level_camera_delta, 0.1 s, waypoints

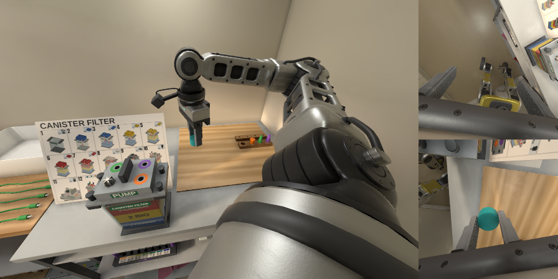R -43 266 348, 1 100 0, -48 0 88, 35. L -365 89 -42, 0 100 0, 59 0 81, 110. Base. Head -54 38. Camera 506, 0 61 79, 100 0 0

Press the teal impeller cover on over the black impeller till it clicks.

R452480466499510501490 L500500501500500500500 B500500499 E504500
